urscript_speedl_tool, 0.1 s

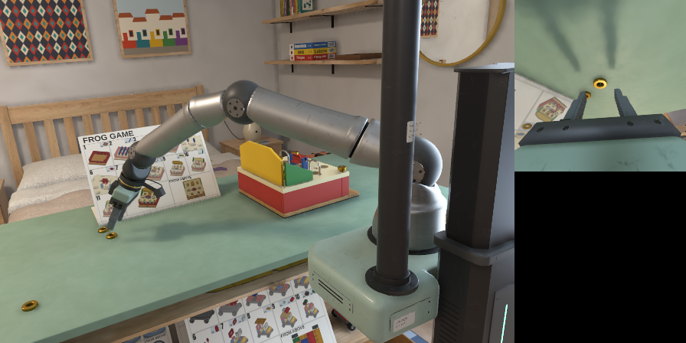R -444 449 1062, -50 87 2, -4 0 -100, 52. Base. Camera 502, -2 29 96, 100 7 0

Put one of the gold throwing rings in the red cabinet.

speedl(in_tool([0.005, -0.002, 0.037, 0.00, 0.00, 0.00]), a=5)
rq_move(134)
set_base([0.000, 0.000, 0.00])
